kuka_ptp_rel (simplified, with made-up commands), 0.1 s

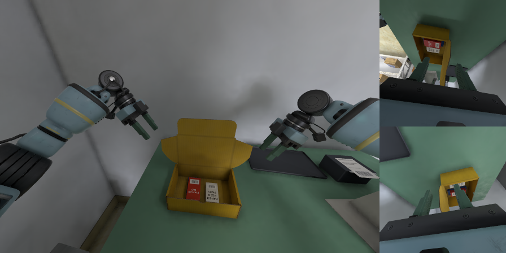R joints 119 41 -78 71 108 -90 123, 609 -236 194, 0 42 -91, -100 0 0, 50. L joints 111 33 -52 65 -79 102 -58, 611 207 253, -3 -56 -83, 100 -8 2, 60. Torso joints 405. Base. Camera 205 10 499, 88 10 -47, 11 -99 0

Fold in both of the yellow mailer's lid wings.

R: PTP_REL {A1 0.02, A2 -3.95, A3 0.18, A4 -7.51, A5 -0.43, A6 -0.64, A7 -3.49}
R: GRIP(58.5)
L: PTP_REL {A1 -1.09, A2 -1.11, A3 0.85, A4 -1.22, A5 0.87, A6 -1.98, A7 0.63}
L: GRIP(57.2)
